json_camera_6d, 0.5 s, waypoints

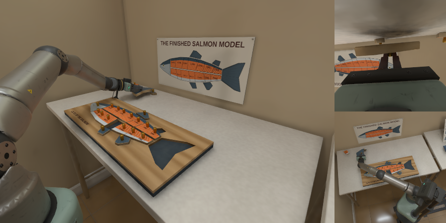R -175 -154 1059, 75 0 66, -63 -31 71, 12. Base. Camera 1172, -2 -91 -42
{"arm": {"position": [-0.175, -0.154, 1.059], "rotation": [-0.206, 0.950, 0.236, -0.630, -0.313, 0.710], "gripper": 0.012}, "base": [0.000, 0.000, 0.000]}

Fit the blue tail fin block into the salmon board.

{"arm": {"position": [-0.150, -0.131, 1.008], "rotation": [-0.208, 0.949, 0.238, -0.620, -0.316, 0.718], "gripper": 0.000}, "base": [0.000, 0.000, 0.000]}
